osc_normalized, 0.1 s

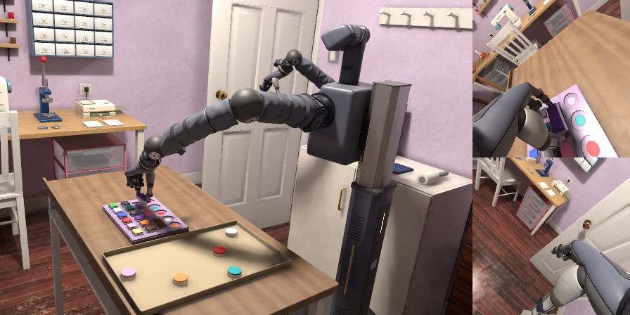R 541 -184 313, 0 0 -100, 100 0 0, 96, tips 15 -12 123, 21 106 124, 4 106 125, -13 107 122, -28 104 102. L 397 641 62, -1 0 -100, -99 12 1, 35, tips 15 -13 124, 15 -81 126, 6 -45 63, -10 -43 56, -22 -42 51. Camera -649 1389 616, 63 -72 -30, -73 -67 8

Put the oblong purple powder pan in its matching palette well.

[0.000, 0.000, 0.000, 0.000, 0.000, 0.000, -1.00, 0.000, 0.000, 0.000, 0.000, 0.000, 0.000, 0.000, 0.000, 0.000, 0.000, 0.000, 0.000, 0.000, 0.000, 0.000, 0.032, 0.008, -0.021, -0.002, 0.005, -0.037, 0.58, 0.000, 0.000, 0.000, 0.000, 0.000, 0.000, 0.000, 0.000, 0.000, 0.000, 0.000, 0.000, 0.000, 0.000, 0.000]
